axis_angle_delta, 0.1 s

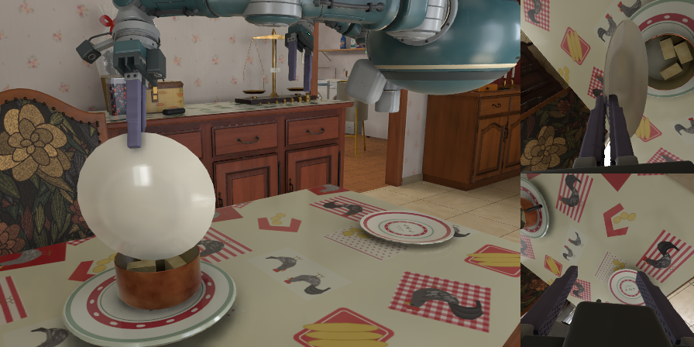R 351 -106 358, -14 36 -92, -4 -93 -36, 80. L 337 498 301, -25 37 -90, 36 -82 -44, 4. Camera -123 951 408, 48 -84 -25, -87 -49 -2

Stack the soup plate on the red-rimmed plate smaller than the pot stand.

right position: 0.0 0.0 0.0
left position: -0.1 -1.9 1.4; rotation: -0.47 -0.26 -0.85 5.5; gripper: 0.0
